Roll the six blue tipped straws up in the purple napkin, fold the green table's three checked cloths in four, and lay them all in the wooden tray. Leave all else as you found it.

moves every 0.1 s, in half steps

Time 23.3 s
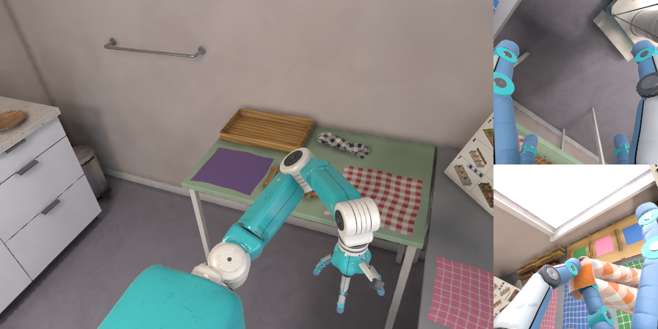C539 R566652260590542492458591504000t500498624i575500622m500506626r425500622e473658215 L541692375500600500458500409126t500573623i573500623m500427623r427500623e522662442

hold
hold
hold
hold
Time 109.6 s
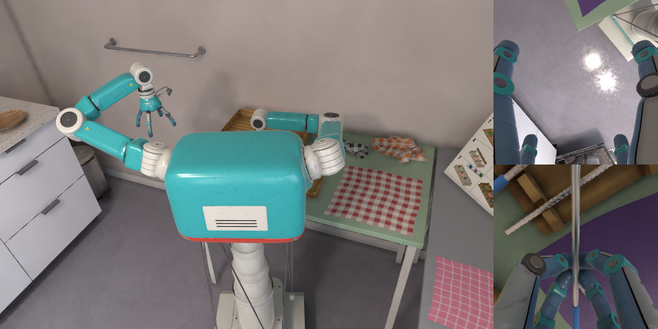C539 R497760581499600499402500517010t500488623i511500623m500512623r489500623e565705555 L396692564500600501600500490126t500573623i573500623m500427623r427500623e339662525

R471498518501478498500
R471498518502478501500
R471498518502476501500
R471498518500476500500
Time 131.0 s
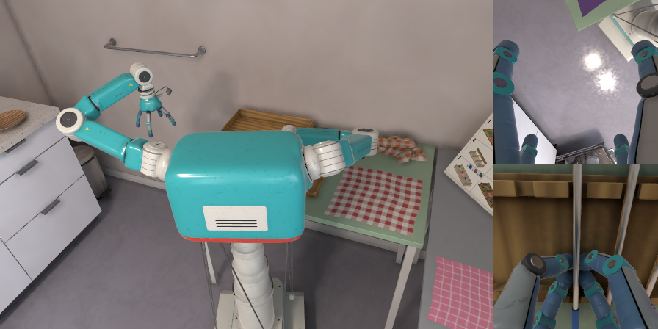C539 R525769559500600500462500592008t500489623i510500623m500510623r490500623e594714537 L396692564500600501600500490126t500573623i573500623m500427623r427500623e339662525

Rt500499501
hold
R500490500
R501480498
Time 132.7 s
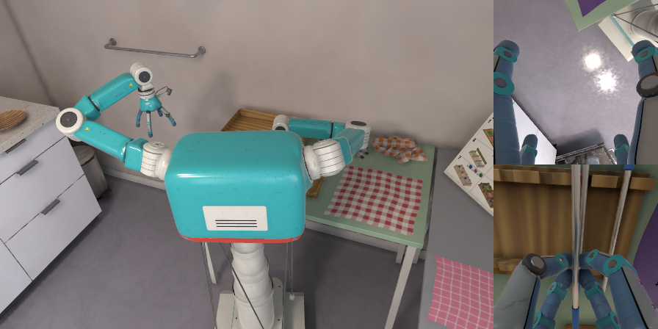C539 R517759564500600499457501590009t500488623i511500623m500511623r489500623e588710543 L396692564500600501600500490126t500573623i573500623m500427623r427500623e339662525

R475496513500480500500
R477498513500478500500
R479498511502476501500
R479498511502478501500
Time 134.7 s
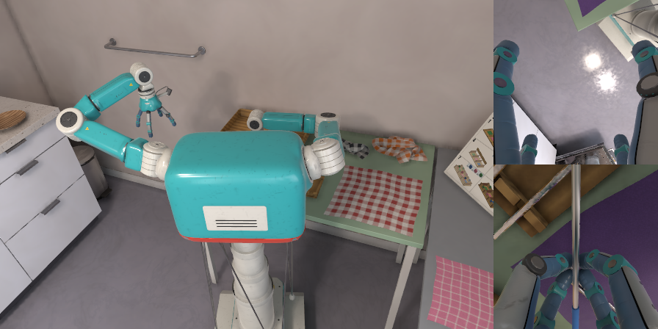C539 R493760580500600500403500526009t500488623i511500623m500511623r489500623e562706555 L396692564500600501600500490126t500573623i573500623m500427623r427500623e339662525

R476498512500478500500
R477498513500476500500
R479498511500476500500
R479498511502478501500
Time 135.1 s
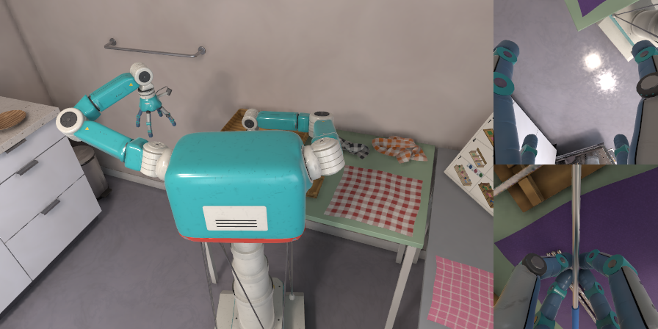C539 R488760582500600499400500508009t500488623i511500623m500511623r489500623e556704556 L396692564500600501600500490126t500573623i573500623m500427623r427500623e339662525

R476498512502478501500
R477498513500478500500
R479498511500478500500
R479498511500478500500
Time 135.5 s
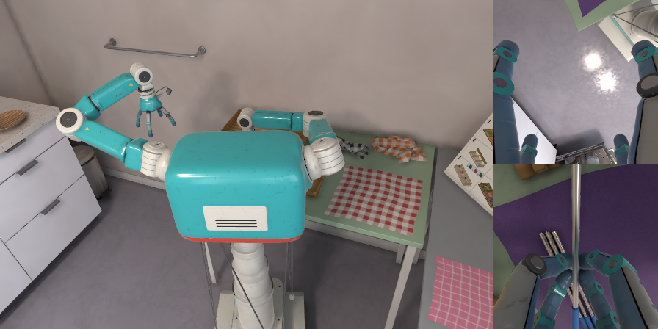C539 R483761586500600500400500491009t500488623i511500623m500511623r489500623e551704557 L396692564500600501600500490126t500573623i573500623m500427623r427500623e339662525

R477498513500478500500
R477498513500478500500
R479498511502476501500
R479498511503478500500
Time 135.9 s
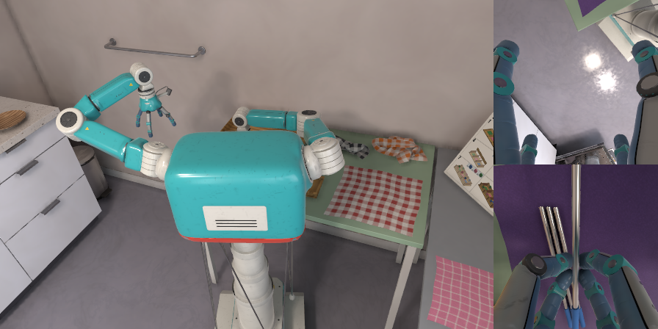C539 R478761589500600500403500474009t500488623i511500623m500511623r489500623e545703558 L396692564500600501600500490126t500573623i573500623m500427623r427500623e339662525

R476500512501480498500
R472502514500482500500
R461506518500488500500
R454512520502494501500
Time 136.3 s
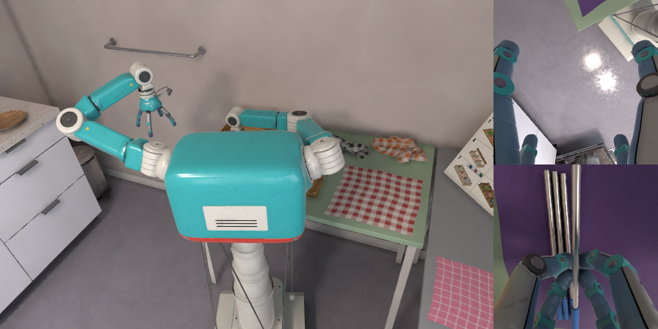C539 R471762592500600500407500463009t500488623i511500623m500511623r489500623e535702557 L396692564500600501600500490126t500573623i573500623m500427623r427500623e339662525

R457518517
R467522513
R481522508
R493520502
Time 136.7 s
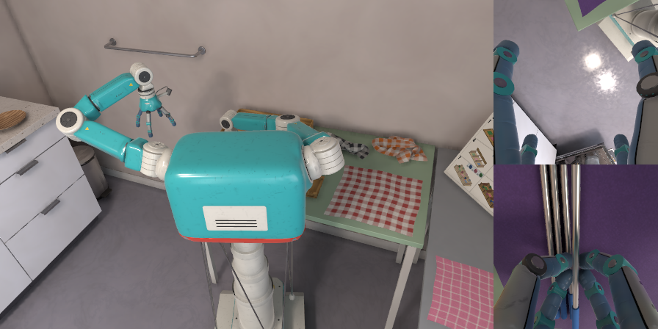C539 R465768595500600500407500463009t500488623i511500623m500511623r489500623e524703554 L396692564500600501600500490126t500573623i573500623m500427623r427500623e339662525

R500512500
hold
hold
hold
Rt500493500i507500500m500508500r493500500
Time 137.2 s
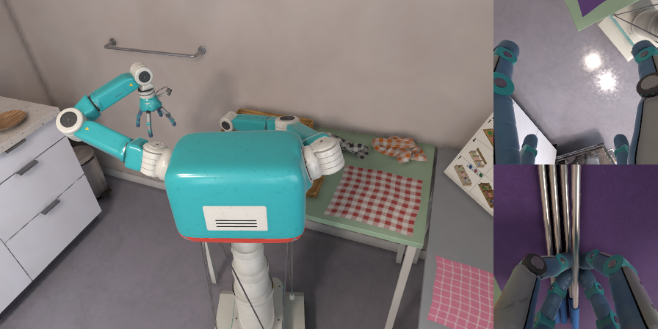C539 R465769595500600500407500463009t500488623i511500623m500511623r489500623e523704554 L396692564500600501600500490126t500573623i573500623m500427623r427500623e339662525

hold
Ri506500500
hold
hold
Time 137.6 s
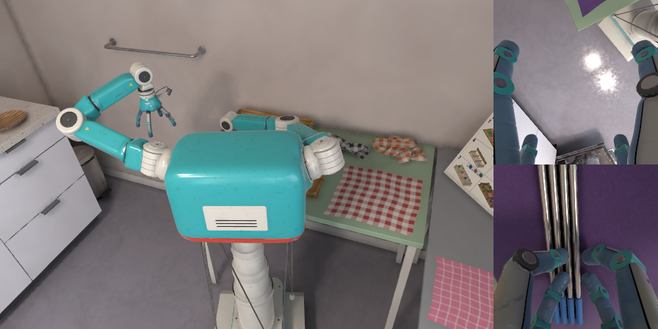C539 R465769595500600500407500463024t500481623i518500623m500519623r482500623e523704554 L396692564500600501600500490126t500573623i573500623m500427623r427500623e339662525

hold
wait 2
R502482497
R505468496
R511464493500506500500
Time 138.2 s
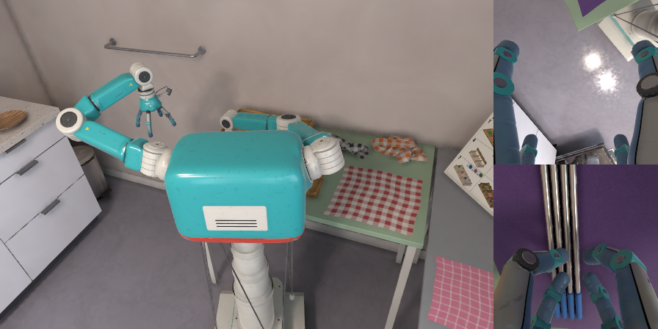C539 R465766595500600500407500463024t500481623i518500623m500519623r482500623e525703554 L396692564500600501600500490126t500573623i573500623m500427623r427500623e339662525

R519470489500514500500e532484514
R525480484500522500500
R530490480500528500500
R533496477500530500500
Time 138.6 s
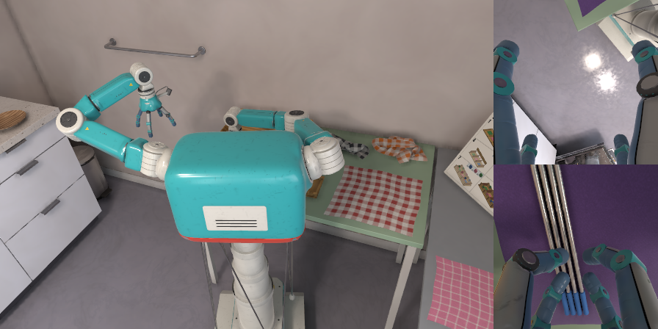C539 R470762592500600501403500478024t500481623i518500623m500519623r482500623e534701557 L396692564500600501600500490126t500573623i573500623m500427623r427500623e339662525

R533496477498530499500
R532496479498530499500
R532494479500532500500
R532496479500532500500
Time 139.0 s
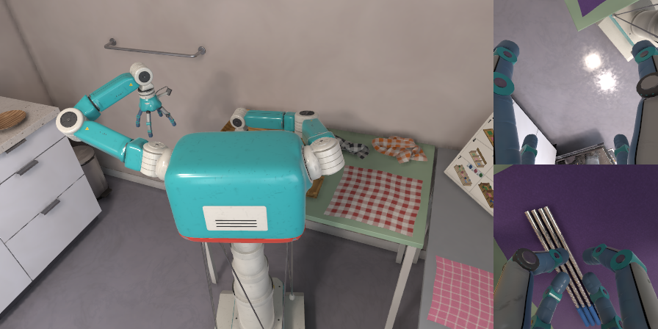C539 R477761587500600500400500501024t500481623i518500623m500519623r482500623e544703557 L396692564500600501600500490126t500573623i573500623m500427623r427500623e339662525

R532496479500530500500
R532496479500530500500
R532496479500530500500
R532494479500530500500
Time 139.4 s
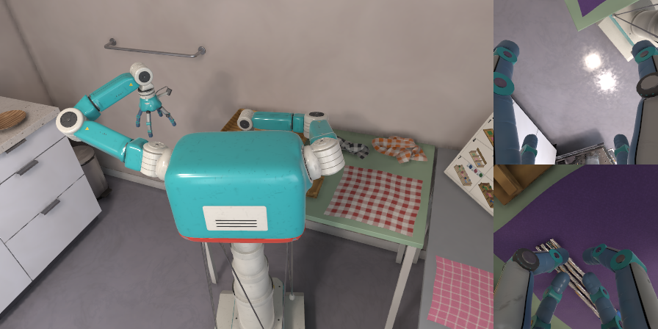C539 R483761583500600500402500522024t500481623i518500623m500519623r482500623e552705557 L396692564500600501600500490126t500573623i573500623m500427623r427500623e339662525

R532494479500530500500
R532494479500532500500
R532496479498532499500
R532496479498530499500
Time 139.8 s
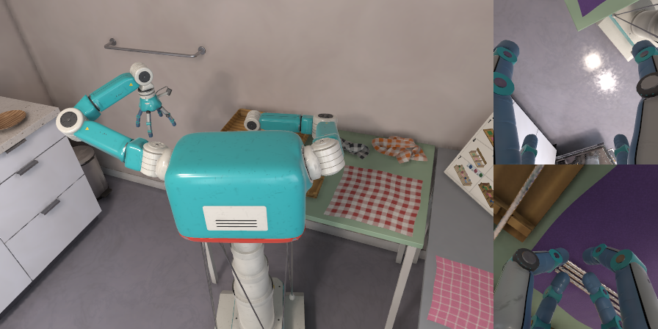C539 R491760578500600500412500547024t500481623i518500623m500519623r482500623e560707555 L396692564500600501600500490126t500573623i573500623m500427623r427500623e339662525

R532494479500530500500e536500493
R532494479500532500500
R532496479500530500500
R532496479500530500500
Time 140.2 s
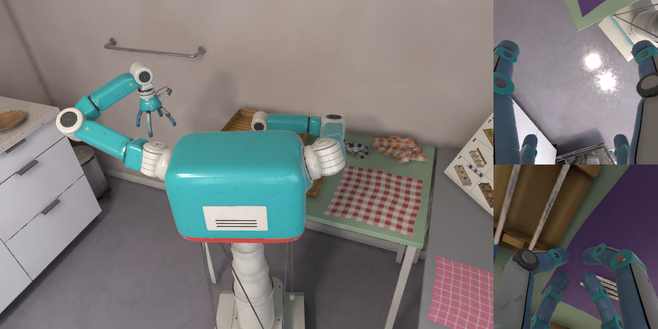C539 R498760574500600500425500566024t500481623i518500623m500519623r482500623e568707553 L396692564500600501600500490126t500573623i573500623m500427623r427500623e339662525

R532494479500530500500
R532494479500530500500
R532496479500532500500
R530496480500530500500
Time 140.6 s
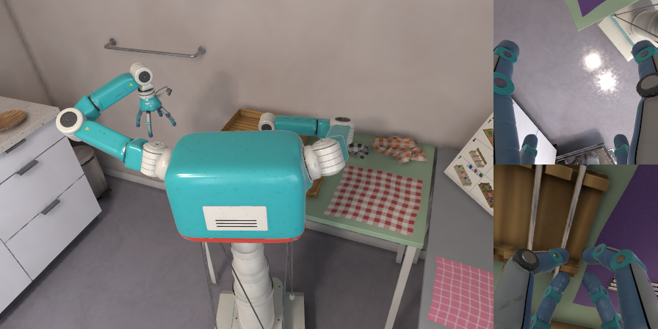C539 R505759569500600500443500582024t500481623i518500623m500519623r482500623e575709550 L396692564500600501600500490126t500573623i573500623m500427623r427500623e339662525

R532496479500530500500
R536498477498528499500
R536506477500524500500
R533524480500514500500
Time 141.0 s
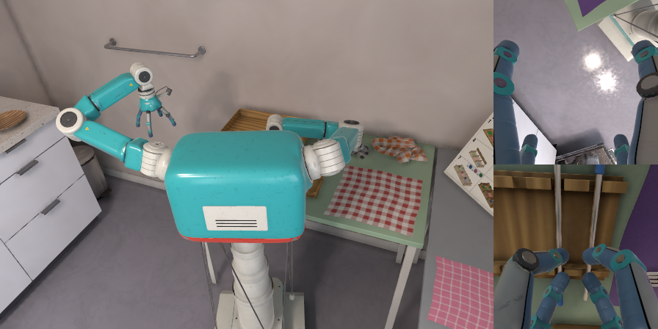C539 R513760565500600500462500592024t500481623i518500623m500519623r482500623e583711546 L396692564500600501600500490126t500573623i573500623m500427623r427500623e339662525

R528540486
R516542492
R505534496500500500500
R500518497
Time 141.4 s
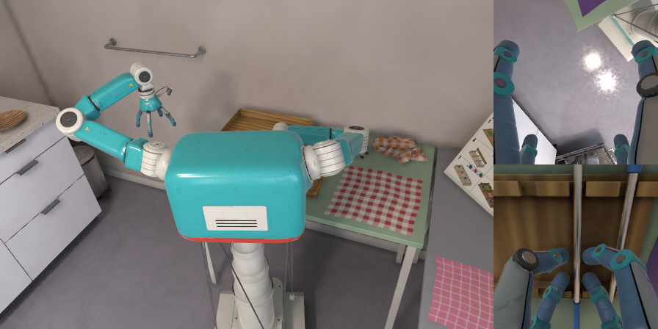C539 R517768563500600500464500593024t500481623i518500623m500519623r482500623e586715542 L396692564500600501600500490126t500573623i573500623m500427623r427500623e339662525

hold
hold
hold
Rt500506500i495500500m500495500r506500500
hold
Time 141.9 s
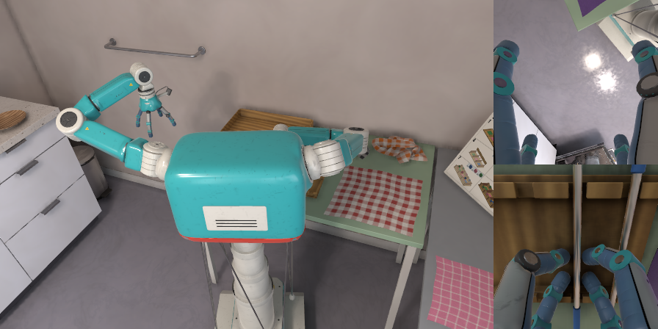C539 R517769563500600500464500593022t500483624i518500623m500518623r483500624e586715542 L396692564500600501600500490126t500573623i573500623m500427623r427500623e339662525

Rt500506500i494500500m500494500r506500500
Rt500503498i496500498m500496498r504500498
Rt500506497i491500496m500491496r509500496
Rt500501500i499500500m500498500r501500500
